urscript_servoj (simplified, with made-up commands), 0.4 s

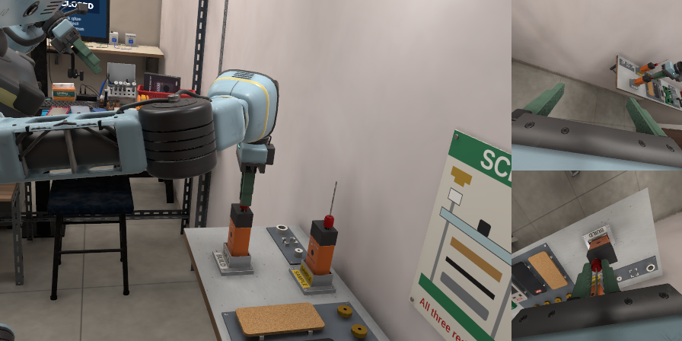R joints 135 31 -98 82 -79 91 -111, 588 -184 158, 0 -2 -100, 33 95 -1, 18. L joints 34 72 50 137 104 -90 -138, 374 357 315, 66 -38 -65, -18 -92 35, 110. Torso joints 343. Base. Camera 170 -1001 552, 44 83 -34, 90 -43 12
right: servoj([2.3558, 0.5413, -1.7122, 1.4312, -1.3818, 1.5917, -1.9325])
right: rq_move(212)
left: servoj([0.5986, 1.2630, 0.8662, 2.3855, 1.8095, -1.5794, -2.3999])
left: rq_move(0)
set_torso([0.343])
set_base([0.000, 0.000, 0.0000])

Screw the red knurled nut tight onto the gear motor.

right: servoj([2.3962, 0.5369, -1.7732, 1.4352, -1.3441, 1.5555, -1.0478])
right: rq_move(230)
left: servoj([0.5994, 1.2639, 0.8666, 2.3843, 1.8104, -1.5795, -2.4001])
